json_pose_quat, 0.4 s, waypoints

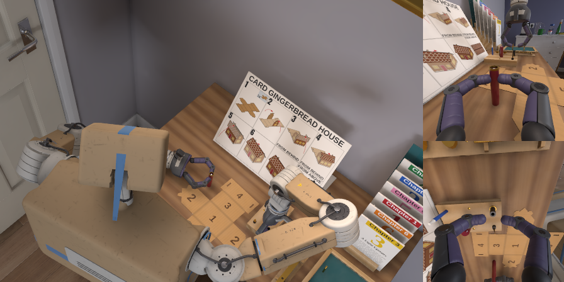R 328 -317 68, -1 1 -100, -95 31 1, 24, tips 0 -21 130, 0 20 131. L 400 -74 65, 12 -99 -3, -99 -12 0, 8, tips 0 14 129, 0 -11 130. Base. Camera -429 -382 1628, 51 20 -84, 47 -88 8
{"right": {"position": [0.328, -0.317, 0.068], "rotation": [0.001, 0.586, -0.810, -0.004], "gripper": 0.024, "thumb": [0.000, -0.021, 0.130], "index": [0.000, 0.020, 0.131]}, "left": {"position": [0.400, -0.074, 0.065], "rotation": [0.462, 0.537, -0.478, 0.520], "gripper": 0.008, "thumb": [0.000, 0.014, 0.129], "index": [0.000, -0.011, 0.130]}, "base": [0.000, 0.000, 0.000]}

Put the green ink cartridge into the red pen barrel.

{"right": {"position": [0.328, -0.317, 0.038], "rotation": [-0.001, 0.585, -0.811, -0.003]}, "left": {"position": [0.400, -0.074, 0.063], "rotation": [0.462, 0.537, -0.477, 0.520], "gripper": 0.000, "thumb": [0.000, 0.001, 0.122], "index": [0.000, 0.011, 0.113]}}
